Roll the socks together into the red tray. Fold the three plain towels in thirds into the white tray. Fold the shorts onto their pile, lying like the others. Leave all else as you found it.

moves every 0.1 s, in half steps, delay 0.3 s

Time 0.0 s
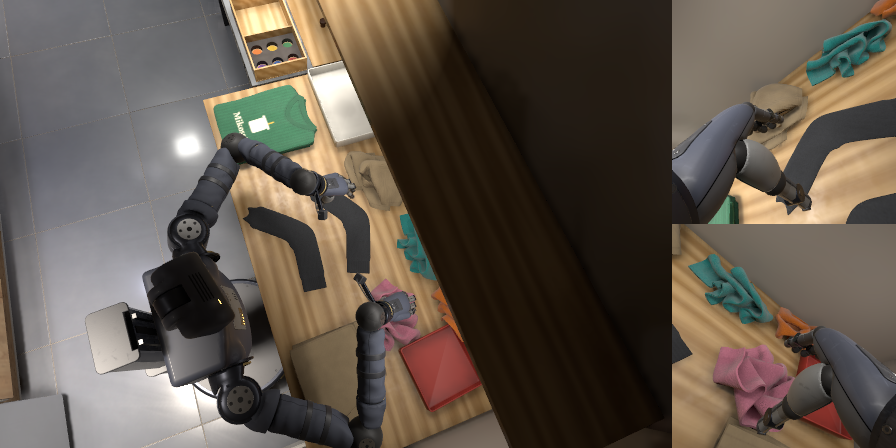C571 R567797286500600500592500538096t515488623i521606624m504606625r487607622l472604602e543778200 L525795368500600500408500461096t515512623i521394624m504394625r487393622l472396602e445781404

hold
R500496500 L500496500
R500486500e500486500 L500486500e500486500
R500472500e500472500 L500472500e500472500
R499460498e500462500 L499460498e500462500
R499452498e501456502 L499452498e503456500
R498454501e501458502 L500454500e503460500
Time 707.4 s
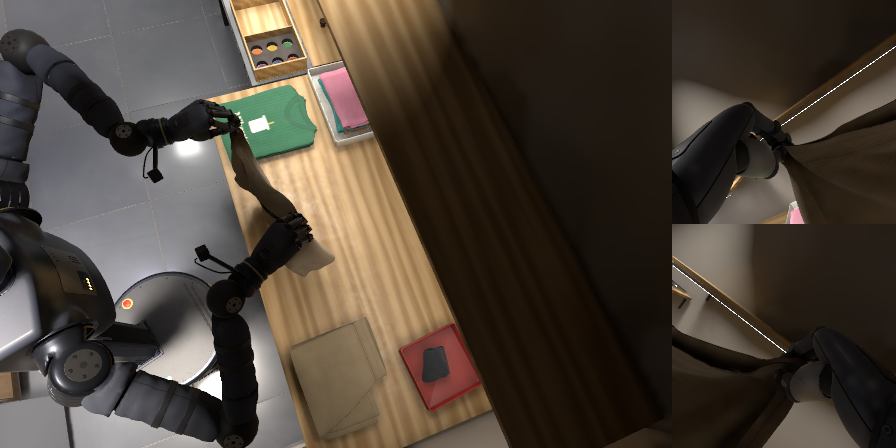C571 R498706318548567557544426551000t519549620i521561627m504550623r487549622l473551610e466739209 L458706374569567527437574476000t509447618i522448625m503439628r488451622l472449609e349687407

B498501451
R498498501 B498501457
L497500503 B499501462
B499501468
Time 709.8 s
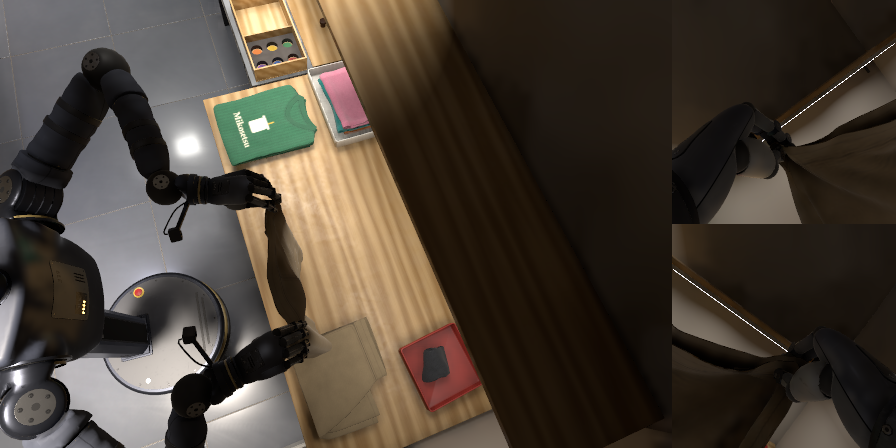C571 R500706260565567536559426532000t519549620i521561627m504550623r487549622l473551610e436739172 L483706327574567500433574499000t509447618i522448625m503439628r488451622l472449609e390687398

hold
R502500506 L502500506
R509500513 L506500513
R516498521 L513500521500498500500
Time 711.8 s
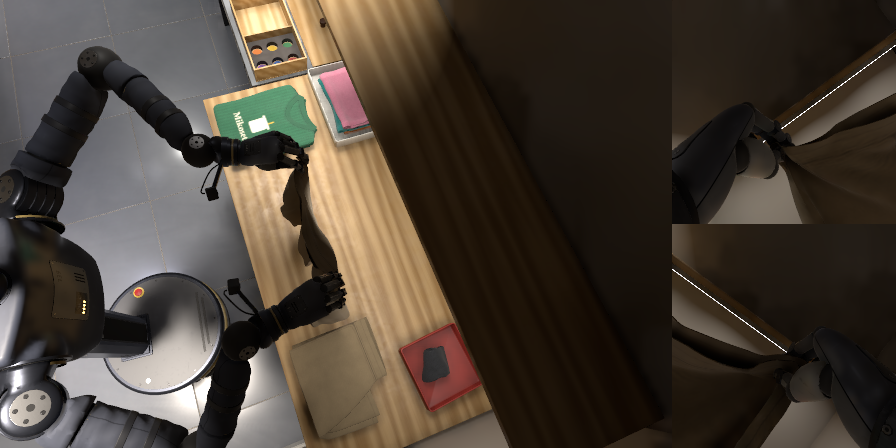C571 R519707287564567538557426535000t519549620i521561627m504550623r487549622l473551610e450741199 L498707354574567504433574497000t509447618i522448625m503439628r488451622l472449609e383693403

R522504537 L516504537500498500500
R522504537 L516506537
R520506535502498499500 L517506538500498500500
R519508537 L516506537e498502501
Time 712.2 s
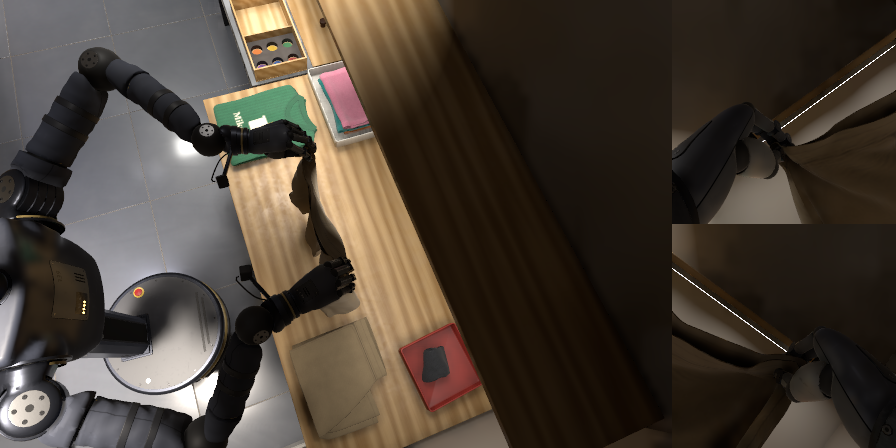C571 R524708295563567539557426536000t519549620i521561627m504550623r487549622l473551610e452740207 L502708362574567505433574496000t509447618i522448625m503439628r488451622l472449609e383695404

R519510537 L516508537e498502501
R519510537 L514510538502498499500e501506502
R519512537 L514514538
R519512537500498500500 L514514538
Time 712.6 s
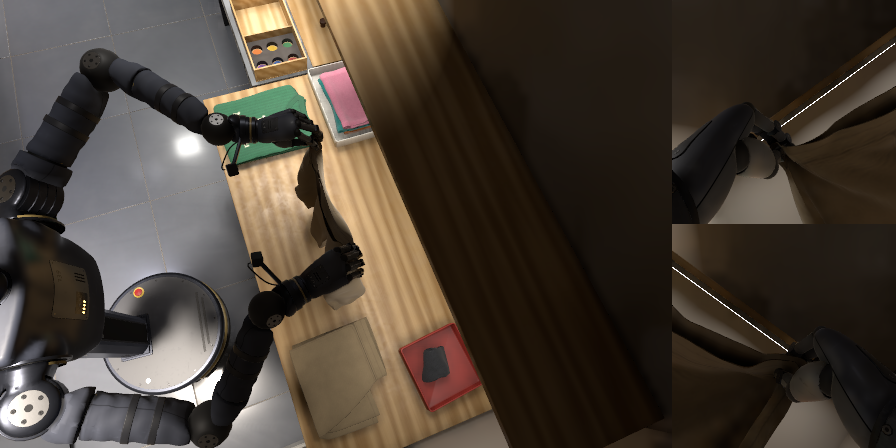C571 R529710303562567540556426536000t519549620i521561627m504550623r487549622l473551610e454739214 L506710370574567506433574495000t509447618i522448625m503439628r488451622l472449609e383696405

R519514537 L514514538499498498500
R517516535 L514514538
R516518537 L514516538500498500500
R515516535 L512514535
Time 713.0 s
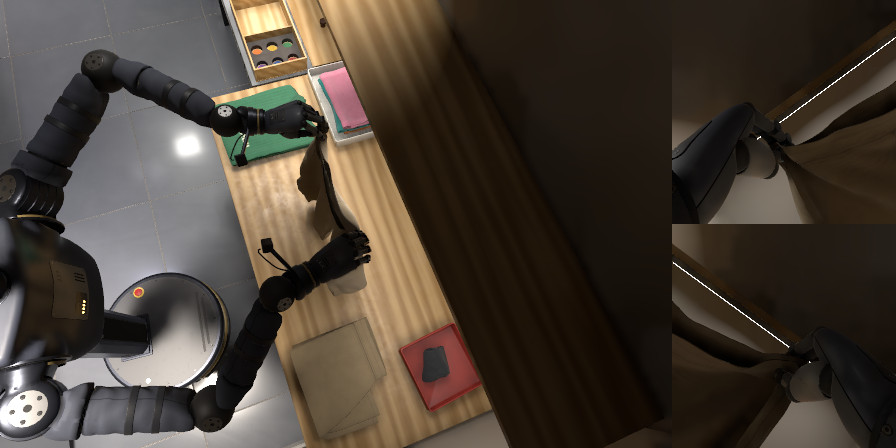C571 R533713311562567541556426537000t519549620i521561627m504550623r487549622l473551610e455739222 L509713378574567507433574495000t509447618i522448625m503439628r488451622l472449609e383698405

R514512531502498499500 L509514532
R510510521 L507510523
R506506513 L505506514
R501502507500500500500 L501502507
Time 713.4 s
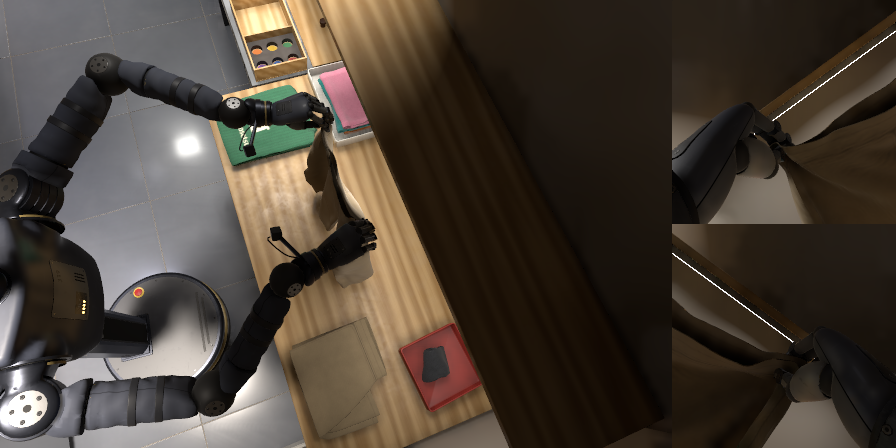C571 R537717319562567541556426537000t519549620i521561627m504550623r487549622l473551610e455738230 L513716387574567507433574493000t509447618i522448625m503439628r488451622l472449609e384701405

R498498501
hold
L499498498
hold
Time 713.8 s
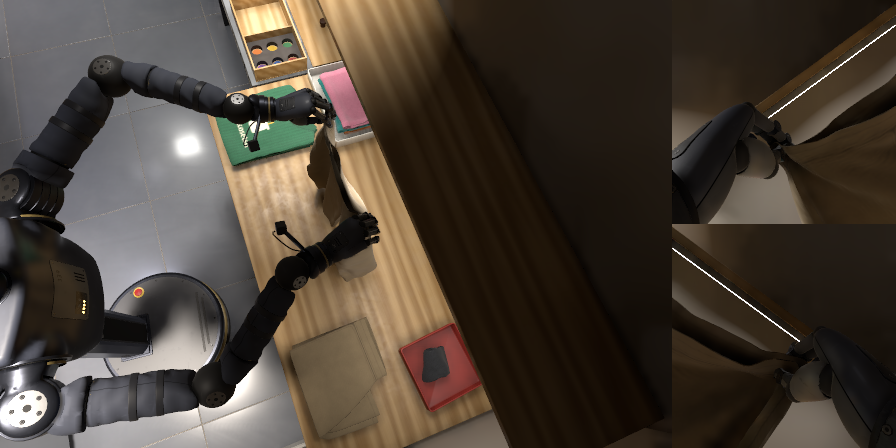C571 R539718323562567542556426537000t519549620i521561627m504550623r487549622l473551610e454738233 L514718391574567507433574493000t509447618i522448625m503439628r488451622l472449609e384702405

hold
L499498498
R497496497
hold
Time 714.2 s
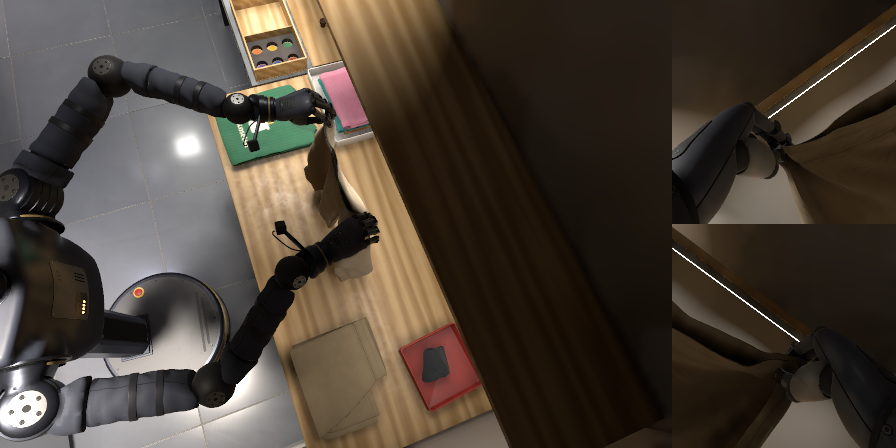C571 R538718323562567542556426537000t519549620i521561627m504550623r487549622l473551610e454738233 L514718391574567508433574493000t509447618i522448625m503439628r488451622l472449609e384702405

hold
hold
L499498498
hold
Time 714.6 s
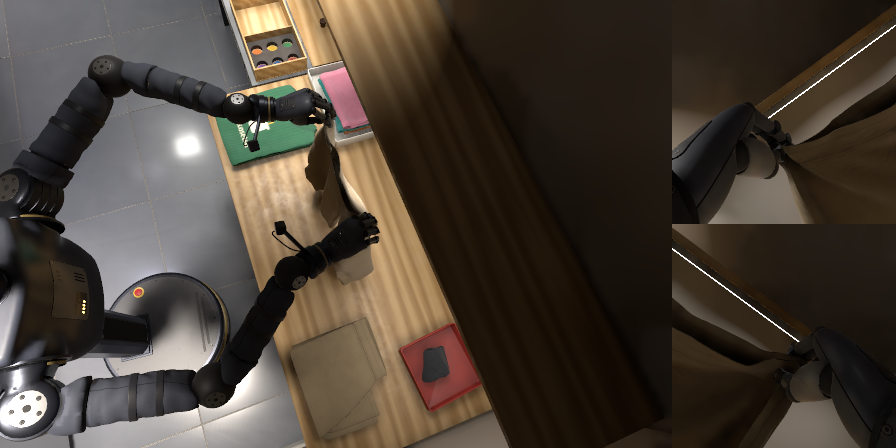C571 R538718323562567542556426537000t519549620i521561627m504550623r487549622l473551610e454738233 L514718391574567508433574493000t509447618i522448625m503439628r488451622l472449609e384702405

hold
hold
hold
hold
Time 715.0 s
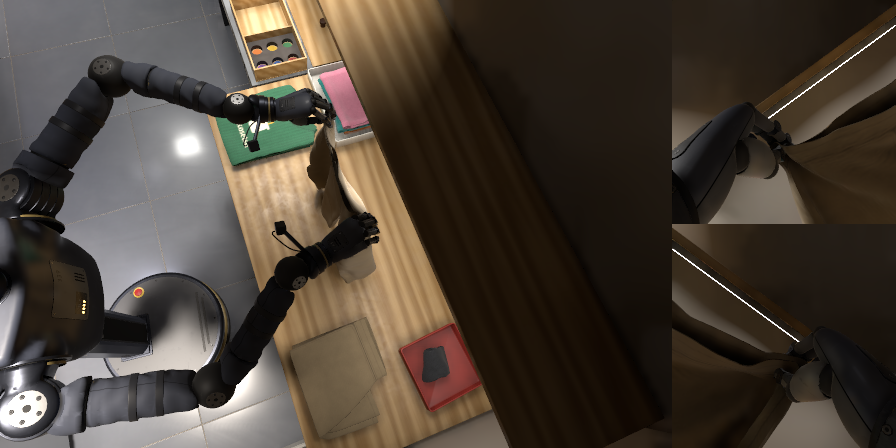C571 R538718323562567542556426537000t519549620i521561627m504550623r487549622l473551610e454738233 L514718391574567508433574493000t509447618i522448625m503439628r488451622l472449609e384702405

hold
hold
hold
hold
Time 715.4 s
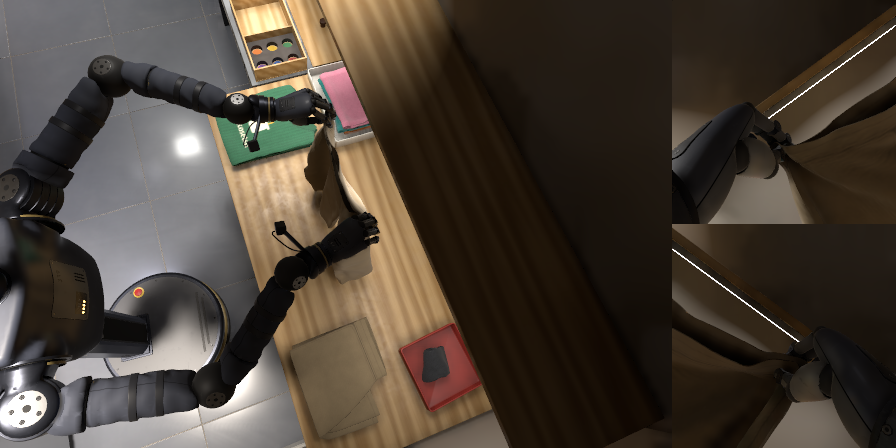C571 R538718323562567542556426537000t519549620i521561627m504550623r487549622l473551610e454738233 L514718390574567508433574493000t509447618i522448625m503439628r488451622l472449609e384702405

hold
hold
hold
Re502494493
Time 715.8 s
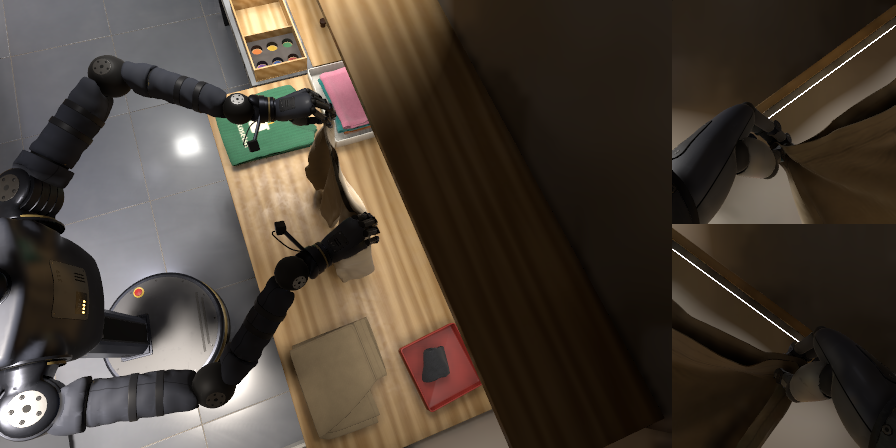C571 R538718323562567542556426537000t519549620i521561627m504550623r487549622l473551610e454738233 L514718390574567508433574493000t509447618i522448625m503439628r488451622l472449609e384702405

Re506484489
Re510474484
Re510468478
Re510464478
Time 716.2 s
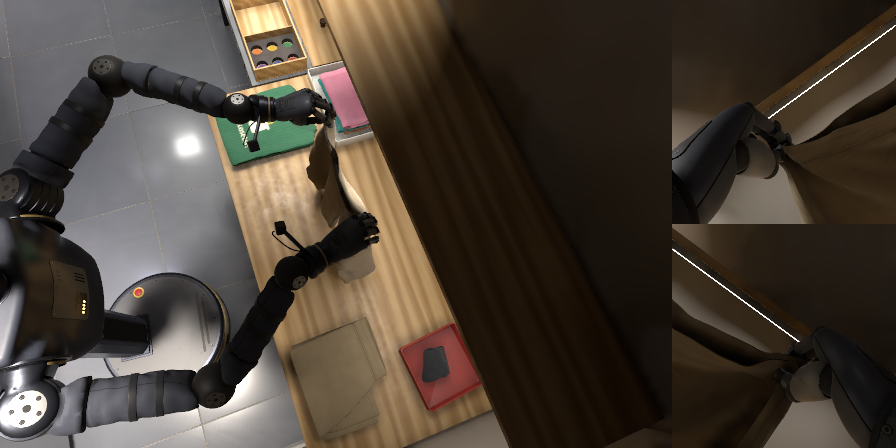C571 R538718323562567542556426537000t519549620i521561627m504550623r487549622l473551610e455737232 L514718391574567508433574493000t509447618i522448625m503439628r488451622l472449609e384702405

R499500498e506470479 L499500498
R496510498e502490487 L496508498500498500500
R493522495500502500500e498512491 L493520498500496500500
R490536495500504500500 L489536496500496500500
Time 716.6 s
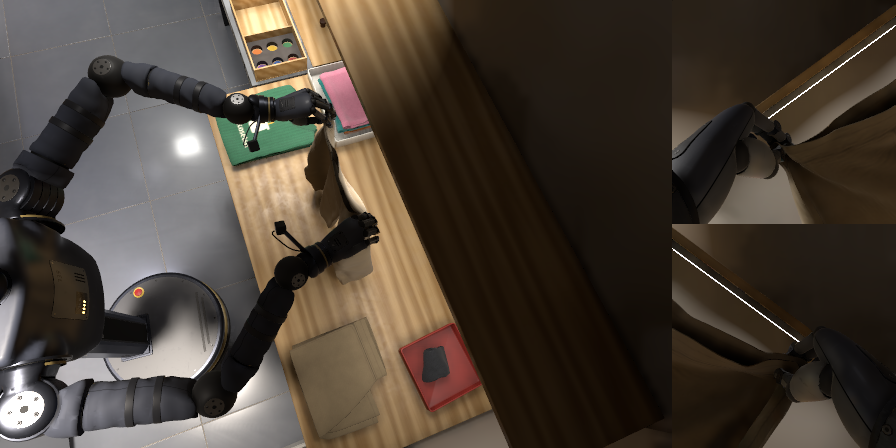C571 R538718323562567542555426537000t519549620i521561627m504550623r487549622l473551610e456731228 L514718390574567508433574493000t509447618i522448625m503439628r488451622l472449609e384702405

R486546493500506500500 L483548496500496500500e491526508
R481554490 L478556496
R474556488498502501500 L475556493500498500500
R471558485 L471558491500498503500
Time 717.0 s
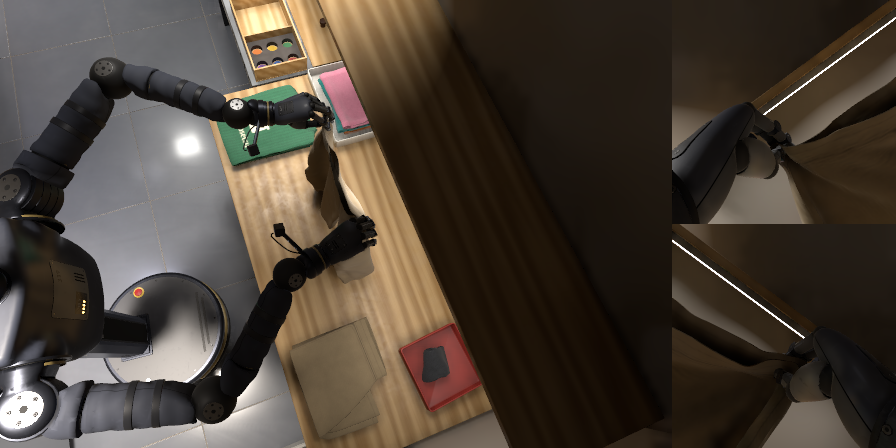C571 R537723322562567541556425536000t519549620i521561627m504550623r487549622l473551610e456732226 L513722390574567509434574492000t509447618i522448625m503439628r488451622l472449609e384706406

R470558487 L468558488500500503500
R470556487 L467556486
R467556486500500503500e483534475 L468556488
R467556486 L468556488
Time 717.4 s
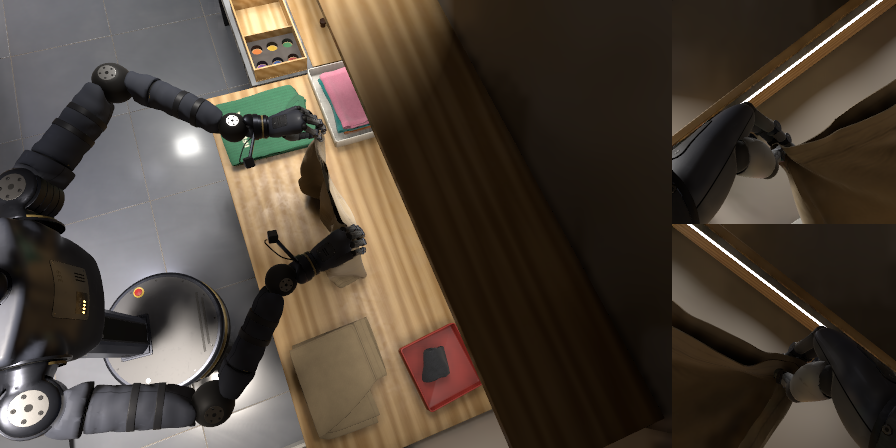C571 R532735320563567539557426536000t519549620i521561627m504550623r487549622l473551610e453742222 L508735389573567511433574490000t509447618i522448625m503439628r488451622l472449609e380713408

R467556486 L467556489e481524506
R468556485 L465558488
R468556485 L467556486
R467556486 L467554486
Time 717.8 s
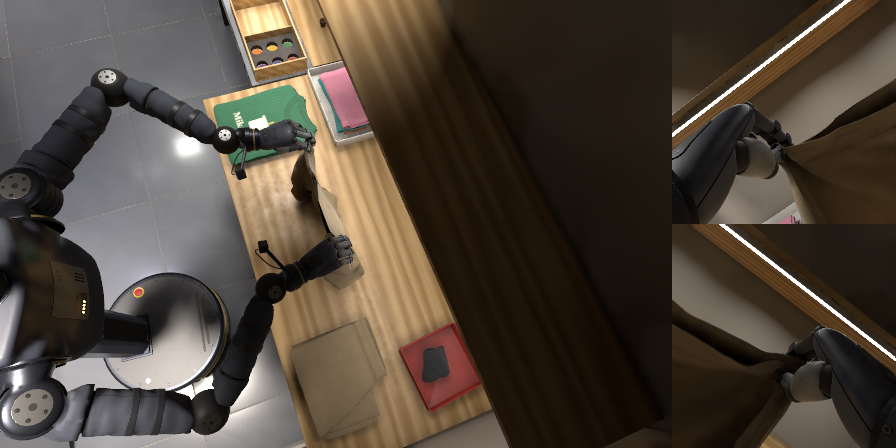C571 R527746317562568539558427536000t519549620i521561627m504550623r487549622l473551610e450751217 L502746386573568510433574491000t509447618i522448625m503439628r488451622l472449609e376720410

R464554486 L465554488
R464554486500500497500 L464554486
R463554485502500496500e464538481 L461554486500500497500e484522500
R463554485 L461554486
